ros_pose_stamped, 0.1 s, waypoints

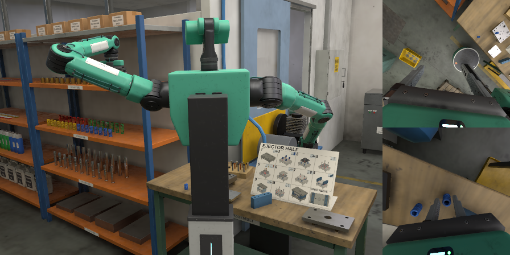R 609 -546 33, 0 1 -100, 0 -100 -1, 33. L 301 503 643, 0 0 -100, 0 -100 0, 110. Base. Camera -1338 -62 773, 97 10 -22, 10 -99 -4
right_pose: {position: {x: 0.6092, y: -0.5455, z: 0.0332}, orientation: {x: -1.000, y: 0.001, z: -0.001, w: 0.005}}
right_gripper: {position: 0.0326}
left_pose: {position: {x: 0.3010, y: 0.5029, z: 0.6428}, orientation: {x: 1.000, y: 0.000, z: -0.001, w: 0.000}}
left_gripper: {position: 0.1100}
base: {forward: 0.0000, left: 0.0000, turn_left: 0.000}

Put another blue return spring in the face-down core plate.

right_pose: {position: {x: 0.6087, y: -0.5458, z: 0.0304}, orientation: {x: -1.000, y: 0.001, z: 0.001, w: 0.003}}
left_pose: {position: {x: 0.3008, y: 0.5028, z: 0.6429}, orientation: {x: 1.000, y: 0.000, z: 0.000, w: 0.001}}
base: {forward: -0.0001, left: -0.0001, turn_left: 0.000}
